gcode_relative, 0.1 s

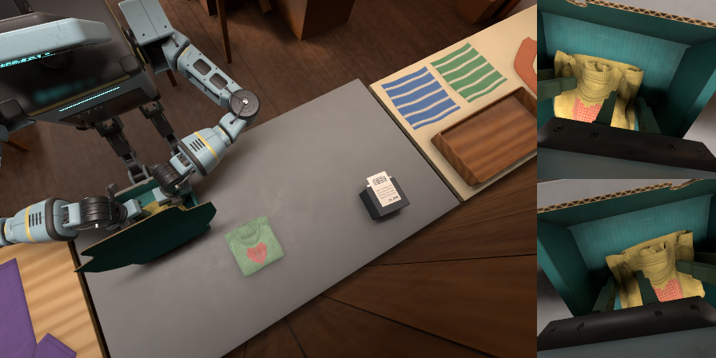R 458 -71 31, -1 22 -98, 0 98 22, 34. L 462 50 32, 0 -21 -98, 0 98 -21, 34. Base. Camera 822 201 956, -28 19 -94, 49 87 2

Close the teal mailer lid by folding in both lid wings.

T1 G91 G1 X0.0 Y-0.4 Z-0.1
T2 G91 G1 X0.4 Y1.3 Z1.2
